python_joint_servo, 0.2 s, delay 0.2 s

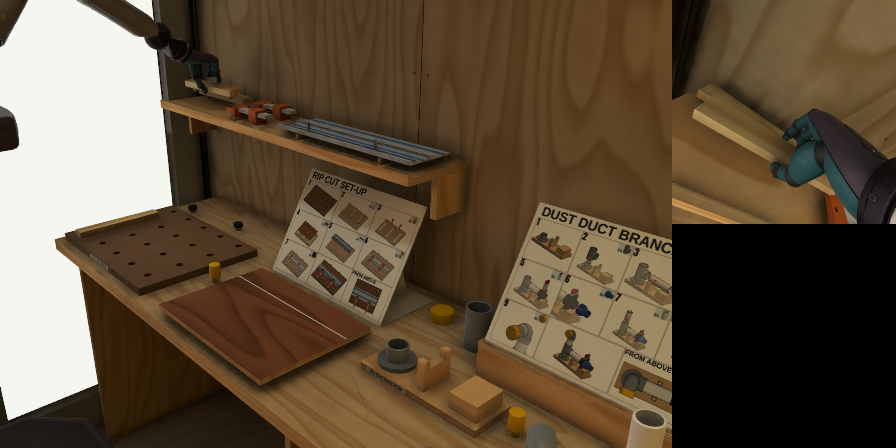R joints -17 50 -15 76 14 1 0, 778 90 438, 30 -1 -95, 95 -1 30, 21, tips 15 22 124, 15 71 125, 6 45 62, -10 42 56, -22 42 51. Torso joints 964. Base. Camera -320 -1731 811, 62 70 -37, 75 -66 -1
arm.servo_j([-0.300, 0.878, -0.263, 1.331, 0.243, 0.013, 0.001])
arm.gripper.move(0.021)
arm.move_thumb(0.015, 0.022, 0.124)
arm.move_index(0.015, 0.071, 0.125)
arm.move_middle(0.006, 0.045, 0.062)
arm.move_ring(-0.010, 0.042, 0.056)
arm.move_little(-0.022, 0.042, 0.051)
torso.move(0.964)
base.move(0.000, 0.000, 0.000)

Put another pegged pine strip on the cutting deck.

arm.servo_j([-0.316, 0.717, -0.239, 1.620, 0.223, -0.123, -0.012])
arm.gripper.move(0.006)
arm.move_thumb(0.016, 0.037, 0.121)
arm.move_index(0.017, 0.058, 0.123)
arm.move_middle(0.006, 0.044, 0.063)
arm.move_ring(-0.010, 0.042, 0.057)
arm.move_little(-0.021, 0.042, 0.051)
